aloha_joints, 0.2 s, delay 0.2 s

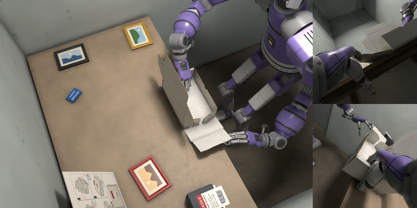R joints 45 39 -43 105 68 -64 -53, 415 -85 818, 14 2 -99, 3 100 2, 64, tips 15 7 125, 21 86 126, 4 86 125, -12 86 122. L joints -5 5 25 81 143 -64 -135, 339 268 785, 86 -29 -41, -39 14 -91, 96, tips 15 13 123, 21 -106 124, 4 -105 126, -13 -106 121. Torso joints 465. Base. Camera 835 549 2092, -18 -41 -90, -91 41 0
[-0.081, 0.083, 0.432, 1.405, 2.488, -1.113, -2.352, 1.00, 0.015, 0.013, 0.123, 0.021, -0.106, 0.124, 0.004, -0.105, 0.126, -0.013, -0.106, 0.121, 0.783, 0.677, -0.742, 1.836, 1.178, -1.114, -0.923, 0.66, 0.015, 0.007, 0.125, 0.021, 0.086, 0.126, 0.004, 0.086, 0.125, -0.012, 0.086, 0.122, 0.465, 0.000, 0.000, 0.000]

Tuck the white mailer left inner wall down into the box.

[-0.136, 0.426, 0.318, 1.601, 2.388, -1.025, -2.013, 1.00, 0.015, 0.013, 0.123, 0.021, -0.106, 0.124, 0.004, -0.107, 0.125, -0.013, -0.106, 0.121, 0.786, 0.663, -0.763, 1.823, 1.137, -1.121, -0.906, 0.50, 0.015, 0.018, 0.124, 0.021, 0.081, 0.126, 0.004, 0.081, 0.125, -0.012, 0.080, 0.122, 0.465, 0.000, 0.000, 0.000]
